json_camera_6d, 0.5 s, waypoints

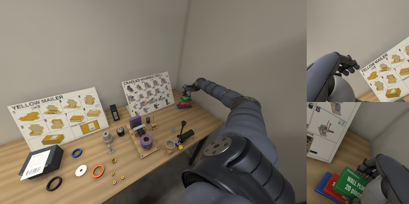R 283 -34 884, 0 79 61, -20 -60 78, 47, tips 16 14 124, 21 76 125, 4 76 125, -12 76 122, -27 73 109. L -474 3 202, -18 53 83, 44 80 -41, 73, tips 15 -3 125, 21 -91 126, 4 -90 126, -12 -91 122, -27 -89 109. Base. Head -40 38. Camera 1474, 0 -79 -62
{"right": {"position": [0.283, -0.034, 0.884], "rotation": [-0.981, 0.119, -0.155, -0.196, -0.601, 0.775], "gripper": 0.047, "thumb": [0.016, 0.014, 0.124], "index": [0.021, 0.076, 0.125], "middle": [0.004, 0.076, 0.125], "ring": [-0.012, 0.076, 0.122], "little": [-0.027, 0.073, 0.109]}, "left": {"position": [-0.474, 0.003, 0.202], "rotation": [0.881, -0.293, 0.372, 0.439, 0.799, -0.411], "gripper": 0.073, "thumb": [0.015, -0.003, 0.125], "index": [0.021, -0.091, 0.126], "middle": [0.004, -0.090, 0.126], "ring": [-0.012, -0.091, 0.122], "little": [-0.027, -0.089, 0.109]}, "base": [0.000, 0.000, 0.000], "head": [-0.698, 0.662]}

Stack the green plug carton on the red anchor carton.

{"right": {"position": [0.283, -0.004, 0.908], "rotation": [-0.980, 0.122, -0.155, -0.197, -0.601, 0.775], "gripper": 0.033, "thumb": [0.014, 0.025, 0.123], "index": [0.020, 0.071, 0.124], "middle": [0.004, 0.072, 0.124], "ring": [-0.013, 0.073, 0.121], "little": [-0.027, 0.073, 0.109]}, "left": {"position": [-0.474, 0.002, 0.202], "rotation": [0.881, -0.292, 0.372, 0.439, 0.799, -0.411], "gripper": 0.073, "thumb": [0.015, -0.004, 0.124], "index": [0.021, -0.090, 0.126], "middle": [0.004, -0.091, 0.126], "ring": [-0.012, -0.091, 0.122], "little": [-0.028, -0.092, 0.109]}, "base": [0.000, 0.000, -0.001], "head": [-0.697, 0.663]}
